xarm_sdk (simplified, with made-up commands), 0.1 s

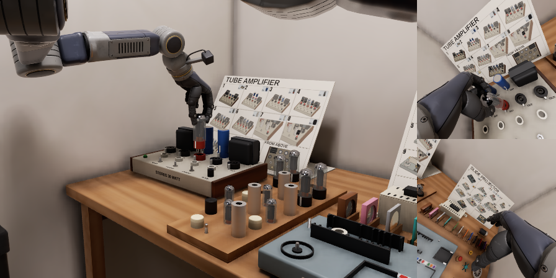R 481 -312 332, 0 0 -100, 100 0 0, 96, tips 15 -12 123, 21 106 124, 4 106 125, -13 107 122, -28 104 102. L 607 394 164, 0 0 -100, -99 -16 0, 29, tips 15 -23 125, 24 -67 126, 6 -67 125, -10 -43 56, -22 -42 51. Base. Camera -147 -355 342, 71 67 -22, 69 -73 0
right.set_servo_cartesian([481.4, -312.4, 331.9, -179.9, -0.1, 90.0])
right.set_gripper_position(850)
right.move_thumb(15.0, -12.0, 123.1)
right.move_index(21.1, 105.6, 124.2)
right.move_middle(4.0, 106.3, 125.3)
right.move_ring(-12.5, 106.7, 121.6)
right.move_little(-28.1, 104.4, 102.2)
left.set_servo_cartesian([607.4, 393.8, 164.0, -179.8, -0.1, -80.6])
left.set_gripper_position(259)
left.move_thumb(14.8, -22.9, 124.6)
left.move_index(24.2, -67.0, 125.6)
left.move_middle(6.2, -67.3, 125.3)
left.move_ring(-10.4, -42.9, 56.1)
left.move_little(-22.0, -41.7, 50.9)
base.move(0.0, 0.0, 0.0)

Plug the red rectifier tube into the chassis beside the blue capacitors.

right.set_servo_cartesian([481.1, -312.5, 332.0, -179.9, -0.2, 90.0])
left.set_servo_cartesian([607.6, 393.2, 163.2, -180.3, -0.4, -80.6])
left.set_gripper_position(126)
left.move_thumb(16.2, -36.9, 121.5)
left.move_index(22.5, -60.1, 123.6)
left.move_middle(6.0, -61.3, 123.3)
left.move_ring(-10.5, -43.2, 56.0)
left.move_little(-21.5, -41.7, 50.9)
base.move(-0.1, 0.0, 0.0)
